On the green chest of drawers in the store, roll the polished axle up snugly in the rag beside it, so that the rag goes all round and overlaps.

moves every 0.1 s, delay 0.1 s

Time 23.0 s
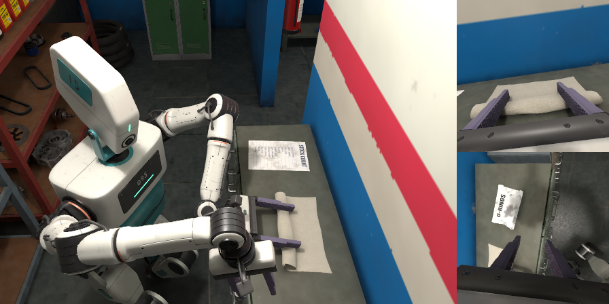C545 R516703342525597501403525498061e427658343 L552722400597525500500498400116e495665463

L534508500
L534509500
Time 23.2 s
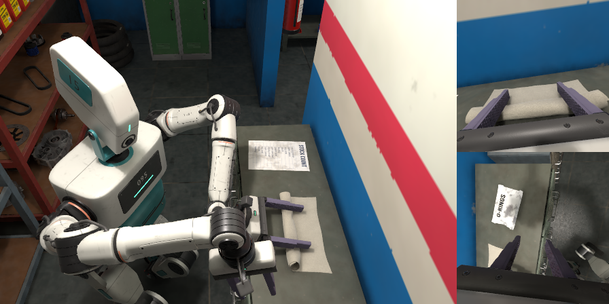C545 R516702342525597501403525498061e427657344 L560723400597525500501499400116e496666464

L531509500e513515507
L526506501500501500500e514516509
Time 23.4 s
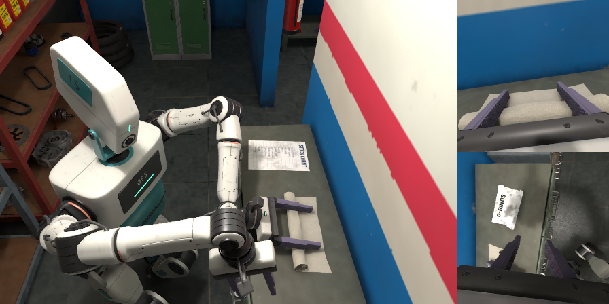C545 R516702342525597501403525498061e427658343 L566724400597526500501498400116e499669465

L515495500e508506509
L503484500e500494507
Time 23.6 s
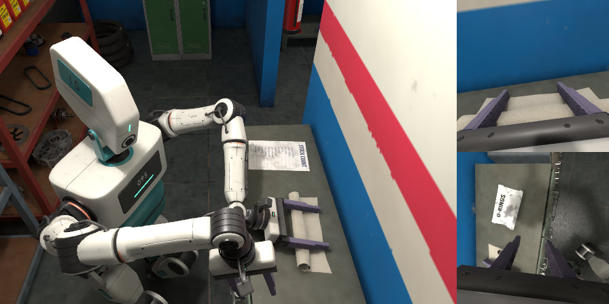C545 R516703342525597501403525498061e427658343 L570724400596526500500499400116e501671467

L486479500
L471483501
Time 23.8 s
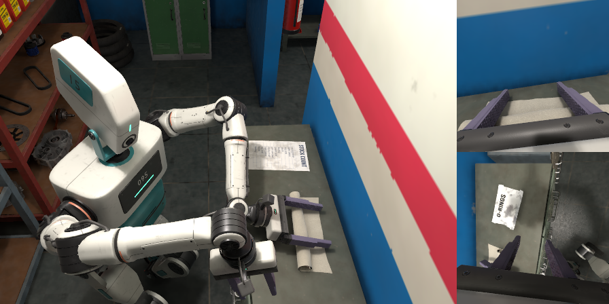C545 R516703342525597501403525498061e427657343 L567719400597526499500498400116e500668468

L467488500
L472492500
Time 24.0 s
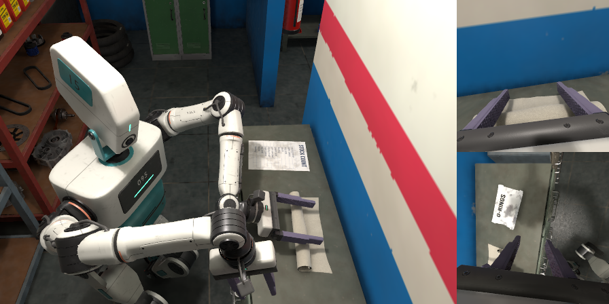C545 R516703342525597501403525498061e427657343 L560716401597526499499498400116e498666469

L484496500
hold
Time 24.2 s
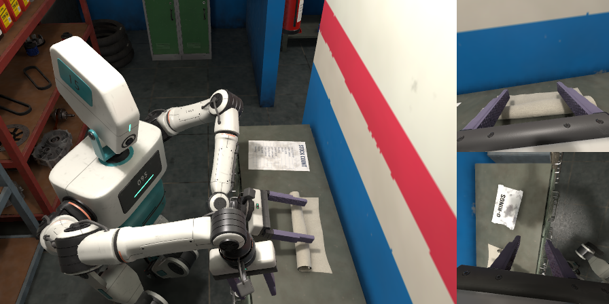C545 R516703342525597501403525498061e427657343 L556715401597526499499498400116e497664468

hold
hold
L498507500501502500500
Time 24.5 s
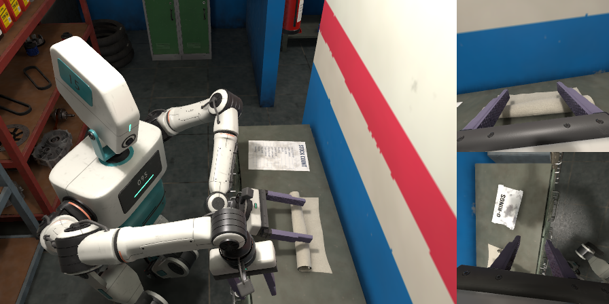C545 R516703342525597501403525498061e427657343 L556715401597526499500498400116e497664468

L497515499501503500500
L499516500
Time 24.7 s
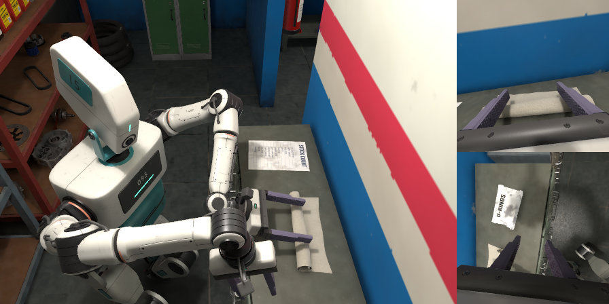C545 R516703342525597501403525498061e427657343 L555717401597526498498499400116e498665468

L502513500
L511509500e502504499
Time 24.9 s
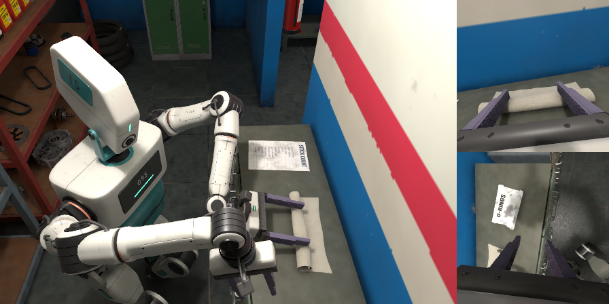C545 R516703342525597501403525498061e427657343 L555721401597526497497499400116e498667468

L522508500
L530508500
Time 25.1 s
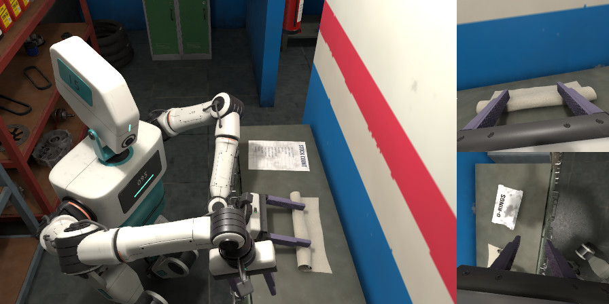C545 R516702342525597501403525498061e427657343 L557721401597525497497499400116e498667468

L535509500
L537509500501500501500
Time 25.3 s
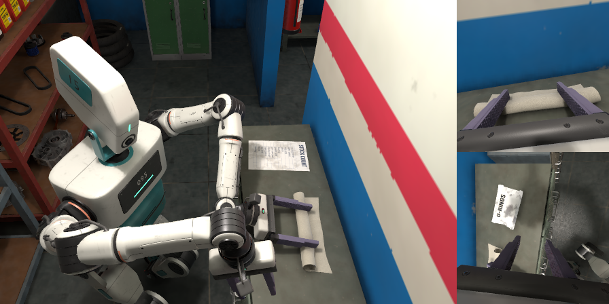C545 R516702342525597501403525498061e427657343 L565722400597525497497498400116e501670468

L537509501501499501500
L534510501
